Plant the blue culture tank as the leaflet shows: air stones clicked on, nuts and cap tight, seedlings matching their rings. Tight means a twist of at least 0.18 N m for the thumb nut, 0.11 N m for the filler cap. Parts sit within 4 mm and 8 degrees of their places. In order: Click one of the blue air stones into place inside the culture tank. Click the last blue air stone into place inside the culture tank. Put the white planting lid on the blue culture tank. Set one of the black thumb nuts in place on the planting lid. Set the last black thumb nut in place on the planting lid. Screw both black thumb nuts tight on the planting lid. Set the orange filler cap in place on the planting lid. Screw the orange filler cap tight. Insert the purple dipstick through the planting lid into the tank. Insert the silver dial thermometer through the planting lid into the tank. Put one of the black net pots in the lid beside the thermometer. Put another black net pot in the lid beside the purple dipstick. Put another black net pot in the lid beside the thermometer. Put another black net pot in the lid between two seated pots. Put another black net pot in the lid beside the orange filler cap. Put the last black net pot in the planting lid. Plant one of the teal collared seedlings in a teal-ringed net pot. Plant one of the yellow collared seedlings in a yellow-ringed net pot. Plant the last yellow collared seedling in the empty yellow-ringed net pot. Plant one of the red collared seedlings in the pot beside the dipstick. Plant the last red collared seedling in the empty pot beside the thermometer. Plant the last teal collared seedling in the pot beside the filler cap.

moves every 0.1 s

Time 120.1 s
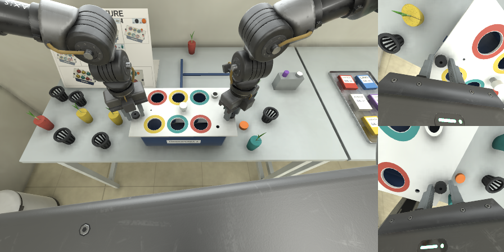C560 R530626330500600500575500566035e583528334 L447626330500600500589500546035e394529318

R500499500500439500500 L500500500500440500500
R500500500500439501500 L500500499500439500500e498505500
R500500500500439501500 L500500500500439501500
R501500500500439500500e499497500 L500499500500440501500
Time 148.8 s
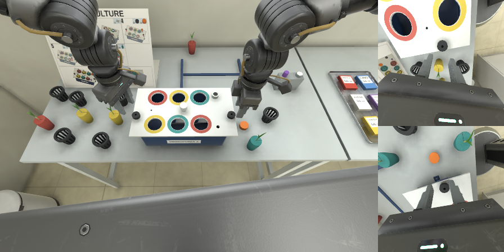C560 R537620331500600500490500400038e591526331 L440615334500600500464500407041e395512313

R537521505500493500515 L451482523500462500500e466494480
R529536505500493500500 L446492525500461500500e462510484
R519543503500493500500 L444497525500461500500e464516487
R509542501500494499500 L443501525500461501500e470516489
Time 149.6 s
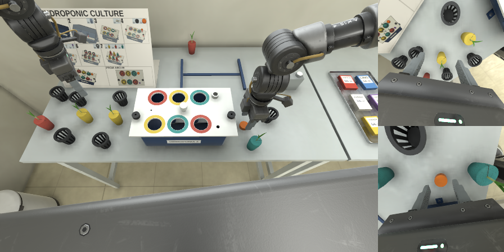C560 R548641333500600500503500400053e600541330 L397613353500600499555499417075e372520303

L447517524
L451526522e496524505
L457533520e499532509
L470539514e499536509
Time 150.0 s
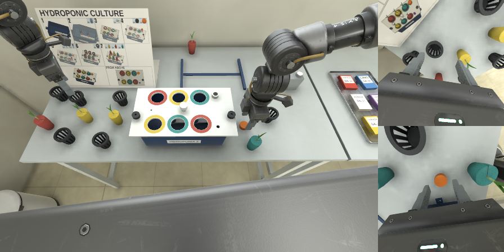C560 R548641333500600500503500400053e601541330 L379624361500600499558499418075e370530304

L482538509e500535508
L493526504e499524504
hold
hold
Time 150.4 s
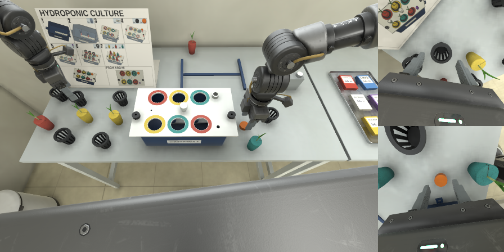C560 R548641333500600500503500400053e601541329 L376632363500600499557500418075e370539306

hold
hold
hold
hold
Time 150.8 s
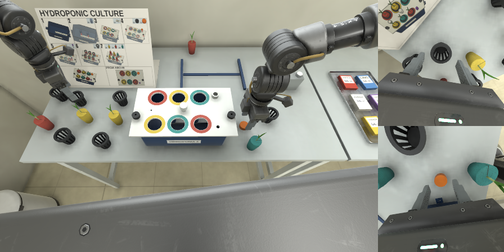C560 R548641333500600500503500400053e601541330 L376632363500600500557500418075e370539306

hold
hold
R500511500
R500521500
R500525500
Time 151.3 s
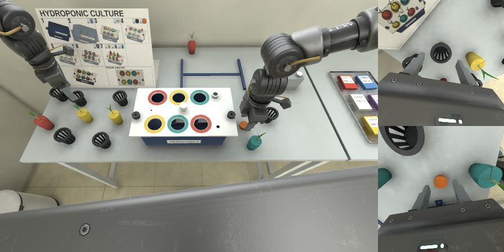C560 R548645333500600500503500400053e600544330 L376632363500600500557500418075e370539306

R500519501501500501500
R500510500
hold
R500500500500500500500
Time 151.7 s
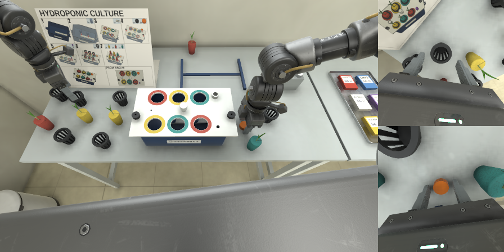C560 R548650333500600500503500400053e600549330 L376632363500600500557500418075e369539306

R500500500500500500460 L500500500
R500501500500500500460
R500501500500500500460
R500501500500500500465
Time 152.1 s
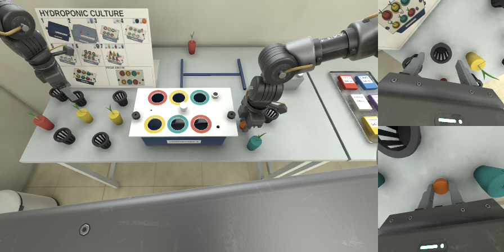C560 R548650333500600500503500400034e600549330 L376632363500600500557500418075e370539306

hold
hold
hold
hold
R500490500
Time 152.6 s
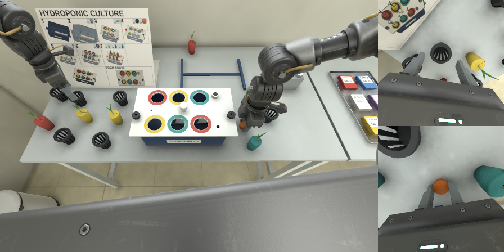C560 R548650333500600500503500400034e600549330 L376632363500600500557500418075e370539306

R500479500500497500500
R499469500500483500500
R499467500500467499500e499472498
R498466501500456500500e498470497
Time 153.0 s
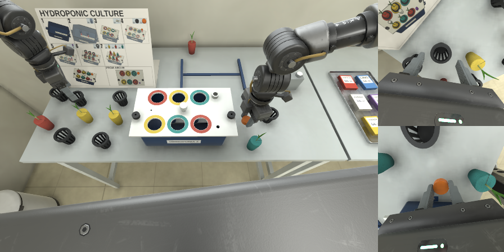C560 R548638333500600501532501405034e601541329 L376632363500600500557500418075e370539306

R497467502500454500500
R495468503500454500500
R494468504500454499500
R490469506500454499500
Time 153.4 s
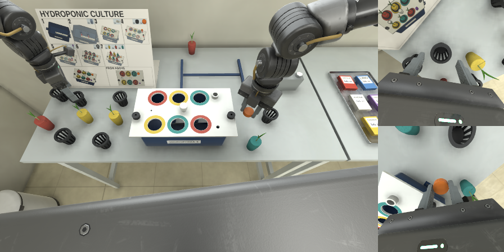C560 R546626334500600501581500442034e600531328 L376633363499600500557500418075e370540306

R487471509499454499500e489474499
R482475512499454500500
R479479514500454500500
R476486516500454500500
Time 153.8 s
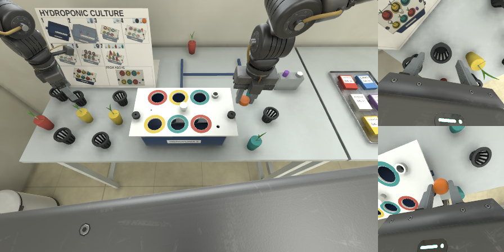C560 R539616339500600500600500500034e594522328 L376632363500600500557500418075e370539306

R474493518500454500500
R473498518500455500500e470494509
R472502519500455500500e469495509
R472504518500454500500e468497508
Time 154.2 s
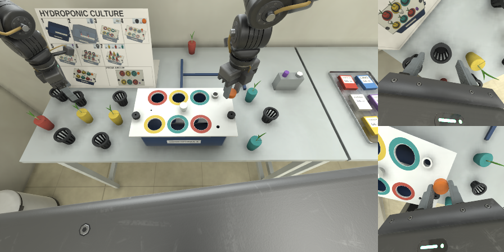C560 R528616346501600500582499558034e583520332 L376632363499600500557500418075e370539306

R473506518500454501500e469502508
R475509517500454501500e471502507
R478512515500458501500
R486514509500472500500
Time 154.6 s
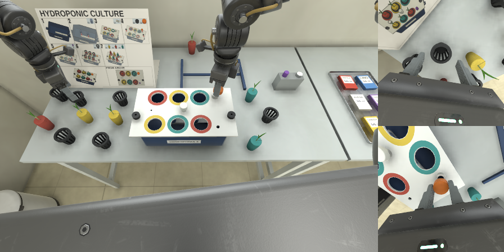C560 R519620353500600499536500593034e571521335 L376632363500600500557500418075e370539306

R494512504
R500509500
R501505500
hold
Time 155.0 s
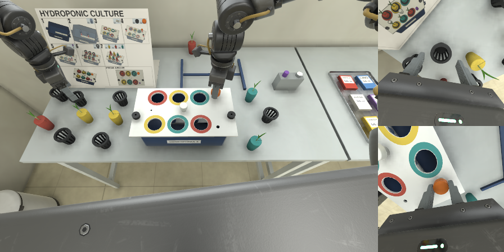C560 R518623353501600500531500595034e569523336 L376632363500600500557500418075e370539306

R500500500
R500500499500499500500
L500500500
R500500500
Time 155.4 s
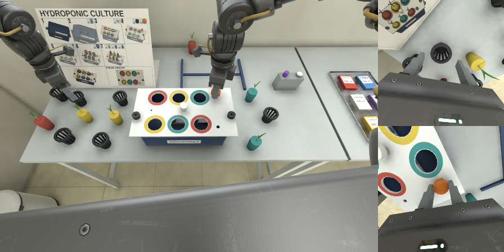C560 R518623353501600500531500595034e569523336 L376632363500600500557500418075e370539306

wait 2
R500500500
R500501500
R500503500
R501505500
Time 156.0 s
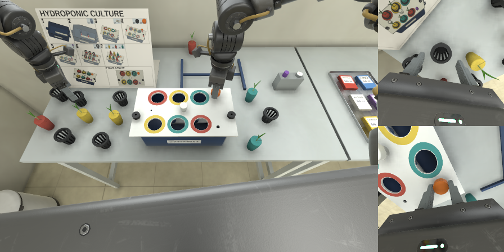C560 R518623353501600500531500595034e569524336 L376632363500600500557500418075e370539306

R501506500
R500505500
hold
R500501500
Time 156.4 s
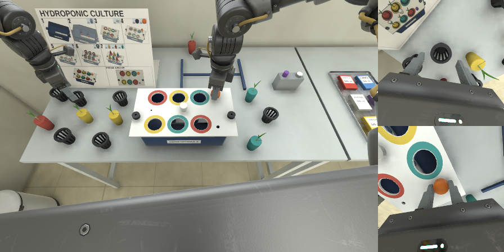C560 R518625353501600500531500595034e568525337 L376632363500600500557500418075e370539306

hold
hold
R500500500501521500500
R500500500501542500500
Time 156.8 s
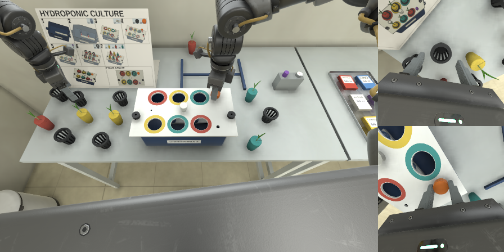C560 R518625353501600500546500589034e569526337 L376632363500600500557500418075e370539306

R500500500501554500500
R500500500501556500500
R500500500501556500500e503507501
R500500501501555500500
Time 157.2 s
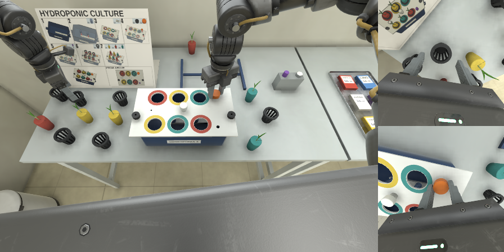C560 R518625353500600500594500533034e571530338 L376632363500600500557500418075e370539306

R500500501501555499500
R500500501501556499500
R500500501500556499500e500505501
R500500501500555499500e498497500
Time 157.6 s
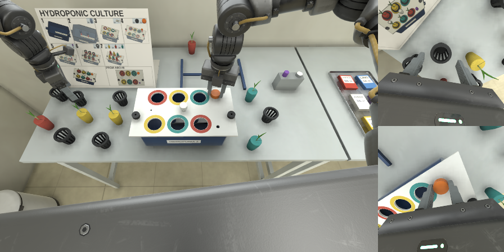C560 R518625353500600500592500460034e572533338 L376632363500600500557500418075e370539306

R500500500500555499500
R500500500500556499500e499503501
R501500500500556499500e497498500
R501500500500556499500e496494499
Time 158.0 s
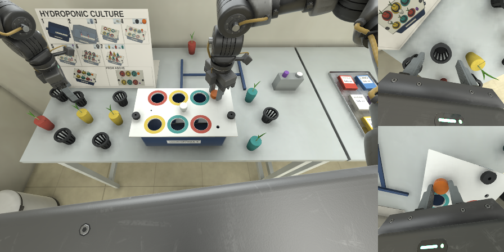C560 R518626353500600500540500408034e572533338 L376633363500600500557500418075e370539306

R501500500500556499500
R501500500500555499500e499504501
R501500500500555499500e498497500
R500500500500556500500
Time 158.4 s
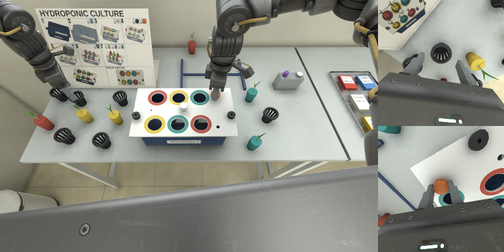C560 R518626353500600500467500406034e572532338 L376632363500600500557500418075e370539306

R500500500500556500500
R500500500500556500500e500500500
R500500500500555500500e498494499
R500500500500552500500
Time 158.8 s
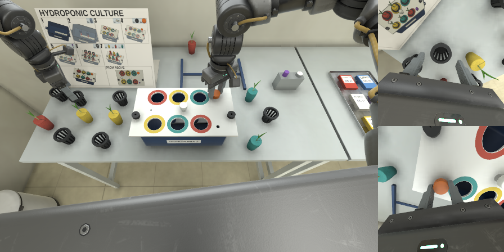C560 R518625353500600500411500454034e571532338 L376632363500600500557500418075e370539306

R500500500500535500500
R500500500500515500500
hold
hold
hold
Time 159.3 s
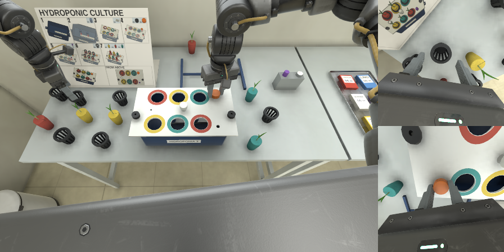C560 R518625353500600500403500474034e572533338 L376632363500600500557500418075e370539306

R500500500500500500510
R500500500500500500507
hold
hold
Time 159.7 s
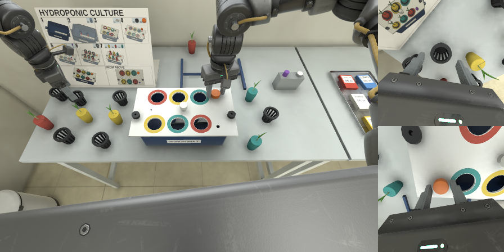C560 R518625353500600500403500474042e572533338 L376632363500600500557500418075e370539306

R500500500500488500500
R501500500500466500500
R501500500500448500500e497490499
R500499499500441500500
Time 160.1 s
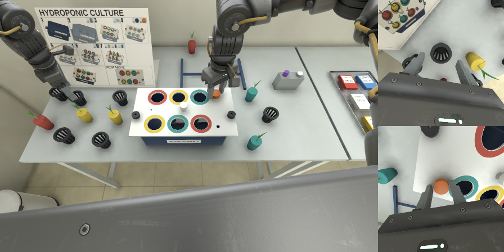C560 R518626353500600500420500440041e571532338 L376632363500600500557500418075e370539306

R500499499500440500500
R500500499499439500500e495489498
R500500500499439500500
R500499501500440500500
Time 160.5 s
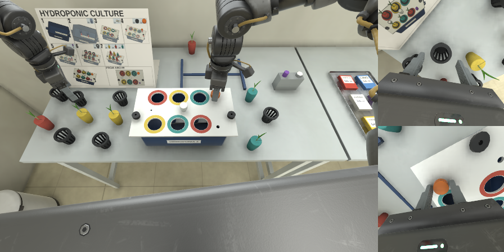C560 R518626353500600500489500401041e569527337 L376632363500600500557500418075e370539306

R500500500500439500500e495489498
R500500500500440500500
R501500500500440500500
R501500500500440500500e495489497
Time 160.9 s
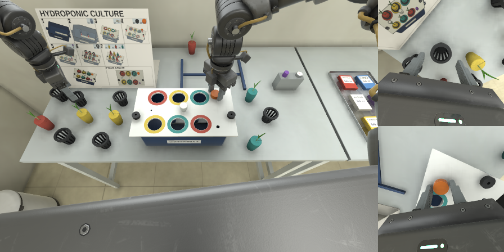C560 R518626353501600500565499424041e567524337 L376632363500600500557500418075e370539306

R500499500500440501500e498495498
R500499500499440500500
R500499499499439500500
R500500500500439500500e501502501
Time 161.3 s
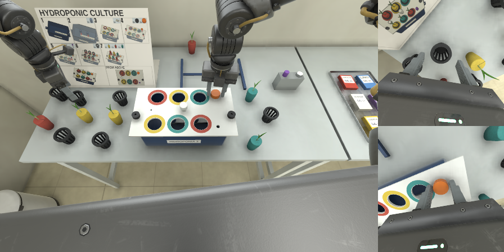C560 R518625353501600500600499495041e566521336 L376632363500600500557500418075e370539306

R500500500500439501500
R500500500500440501500e502503501
R501500500500439500500e500501500
R500500499500440500500
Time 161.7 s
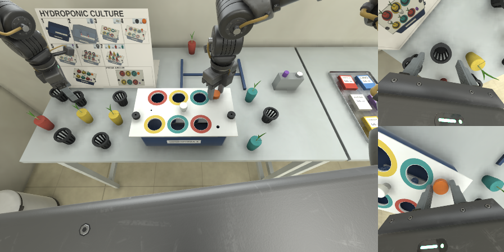C560 R518626353500600500571500570041e567522336 L376632363500600500557500418075e370539306

R500500500500440500500e500501500
R500499500500440500500
R500500500499440500500e499499500
R500500500499440500500e501502501
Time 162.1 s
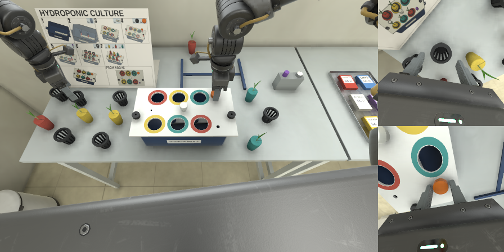C560 R518626353501600500498500600041e566521336 L376632363500600500557500418075e370539306

R500500500499440500500
R500500500500439500500
R500500500500439500500
R500499499500440501500
